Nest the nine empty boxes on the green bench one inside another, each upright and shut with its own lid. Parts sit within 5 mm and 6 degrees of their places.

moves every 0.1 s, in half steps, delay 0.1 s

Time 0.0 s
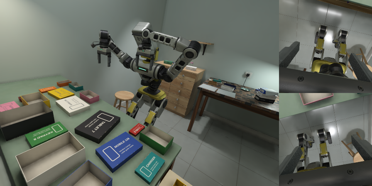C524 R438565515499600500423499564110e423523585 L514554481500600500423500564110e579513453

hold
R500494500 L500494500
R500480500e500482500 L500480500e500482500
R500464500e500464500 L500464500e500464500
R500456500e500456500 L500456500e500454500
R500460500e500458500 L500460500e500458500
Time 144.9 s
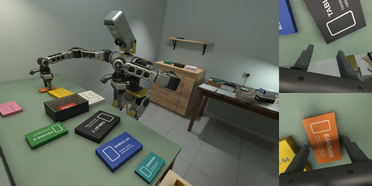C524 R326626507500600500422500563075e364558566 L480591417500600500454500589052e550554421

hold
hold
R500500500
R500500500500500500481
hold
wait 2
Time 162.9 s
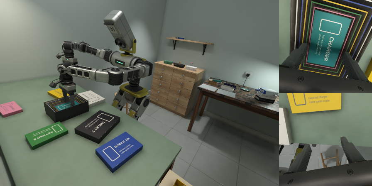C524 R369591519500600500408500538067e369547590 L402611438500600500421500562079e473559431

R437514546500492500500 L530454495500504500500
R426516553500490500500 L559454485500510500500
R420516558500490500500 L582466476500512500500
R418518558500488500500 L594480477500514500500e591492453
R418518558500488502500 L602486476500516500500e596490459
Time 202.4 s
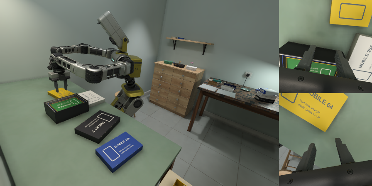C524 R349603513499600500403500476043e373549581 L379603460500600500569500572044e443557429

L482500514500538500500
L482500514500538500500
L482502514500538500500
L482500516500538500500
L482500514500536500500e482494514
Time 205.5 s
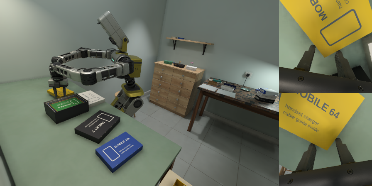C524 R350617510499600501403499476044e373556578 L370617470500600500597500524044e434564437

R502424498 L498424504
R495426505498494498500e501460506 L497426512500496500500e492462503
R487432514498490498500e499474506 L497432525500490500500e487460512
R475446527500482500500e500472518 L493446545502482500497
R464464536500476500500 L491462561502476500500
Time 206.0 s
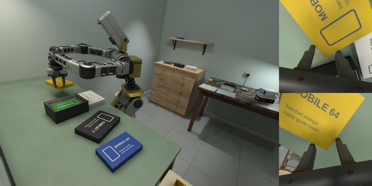C524 R347600513499600501405500469044e373548580 L370600475501600500595499531044e432555439

R459476541498472500500 L490476570500474500500
R459484541498472498500 L488484572500474502500
R460486539498472500500 L488486572502474502500
R462488539500472500500 L488486572502472502500
R462488539500472500500 L487486574502472500500
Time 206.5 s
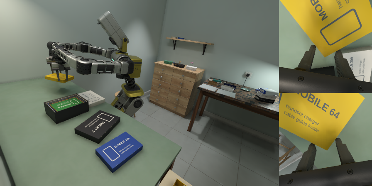C524 R336595525499600500415500447044e373547586 L368595492500600500585500553042e424553449

R462488537498472500500 L487486574500474500500
R464486536498472500500 L485486574500474502500
R466486536500472500500 L485488574502474502503
R469488530500474500500 L486490566502476502500
R477492523498480498500 L488490554500480502500e483486544
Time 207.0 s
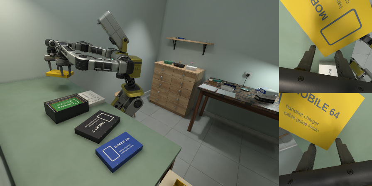C524 R326592534499600500430500428044e373546589 L365592511501600500570500571045e417551463

R487494514498488498500 L492494531500488502500e491490525
R496498504500496500500 Le497496508
L498500500
hold
hold
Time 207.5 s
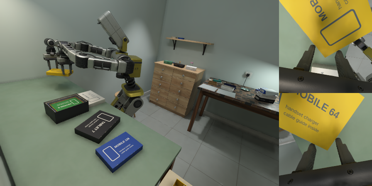C524 R324592536499600500434500425044e372546590 L364592515500600500566500575045e416549467

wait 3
B500500502
B500500505
B500500508
B500500510
B500500513
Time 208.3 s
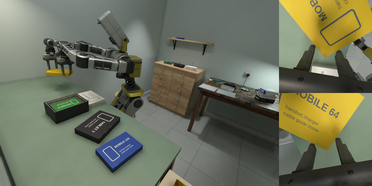C524 R325592533499600500435499424044e372546588 L364592513500600500565500576045e417549465

B500500514
B500500516
B500500516
B500500517
B500500517
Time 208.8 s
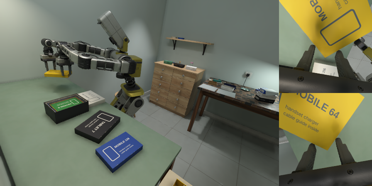C524 R326592524499600500440500420044e369546581 L367592506500600500560500580045e422549462

B500500517
B500500515
B500500514
B500500512
B500500510
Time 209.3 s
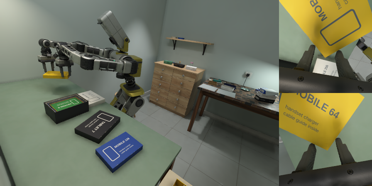C524 R327592516499600500444500417044e368546576 L369592501500600500556500583045e426549459

B500500508
B500500506
hold
B500500501
B500500502
B500500505
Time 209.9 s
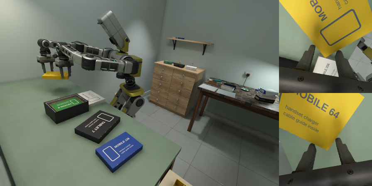C524 R328592513499600500446499416044e367546573 L370592498500600500554500584045e429549458

B500500507
B500500509
B500500511
B500500513
B500500514
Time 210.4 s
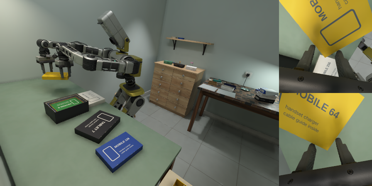C524 R329592508499600500449499414044e366546569 L371592495500600500551500586045e432549456

B500500516
B500500517
B500500517
B500500517
B500500517
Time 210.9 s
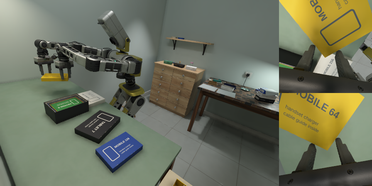C524 R331592499499600500454500411044e365546562 L375592488500600500546500589045e438549454

B500500517
B500500516
B500500515
B500500514
B500500513
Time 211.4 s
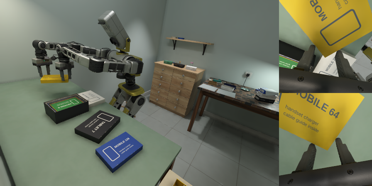C524 R335592490499600500459500409044e364546555 L378592482500600500541500591045e443549451

B500500511
B500500509
B500500507
B500500505
B500500503
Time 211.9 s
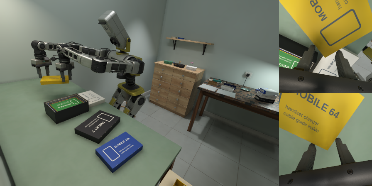C524 R337592485499600500463500407044e364546552 L381592479500600500537500593045e446549450

hold
B500500502
B500500505
B500500508
B500500511
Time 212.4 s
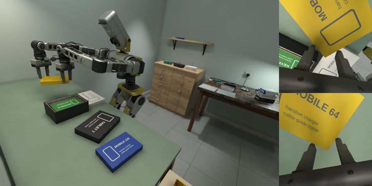C524 R337592483499600500464499407044e364546550 L382592477500600500536500593045e448549450

B500500513
B500500514
B500500515
B500500516
B500500517
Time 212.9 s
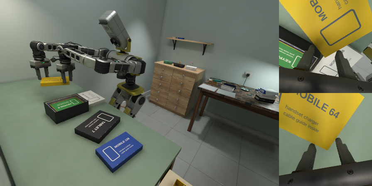C524 R341592476499600500469500405044e364546544 L385592473500600500531500595045e453549448

B500500517
B500500517
B500500516
B500500514
B500500512
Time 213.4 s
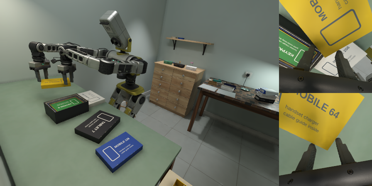C524 R345592468499600500475500403044e364546537 L390592467500600500525500597045e459549447

B500500510
B500500508
B500500505
B500500503
hold
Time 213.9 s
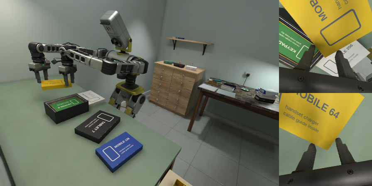C524 R348592464499600500477500403044e364546534 L392592464500600500523500597045e461549447

B500500503
B500500506
B500500509
B500500510
B500500512
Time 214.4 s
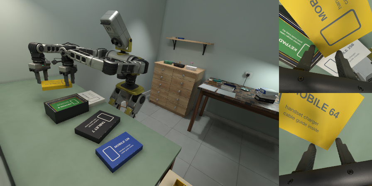C524 R349592461499600500479499402044e365546531 L394592463500600500521500598045e464549446

B500500515
B500500516
B500500517
B500500517
B500500517
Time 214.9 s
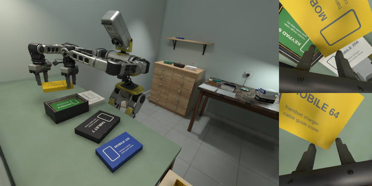C524 R354592454499600500485500401044e366546525 L399592458500600500515500599045e470549445

B500500516
B500500515
B500500514
B500500512
B500500509
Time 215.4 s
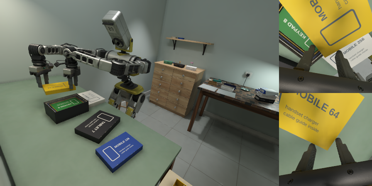C524 R360592447499600500491500400044e367546518 L404592454500600500509500600045e475549445

B500500507
B500500505
hold
B500500501
B500500503
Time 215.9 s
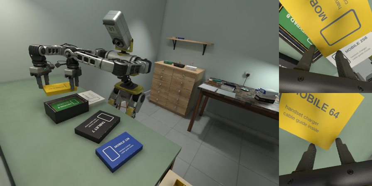C524 R362592445499600500493500400044e368546517 L406592452500600500507500600045e477549445

B500500507
B500500509
B500500511
B500500513
B500500515
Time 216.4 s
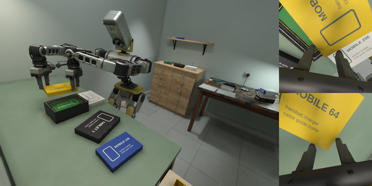C524 R365592442500600499496499400044e369546513 L409592450500600500504500600045e480549445

B500500516
B500500517
B500500517
B500500517
B500500516
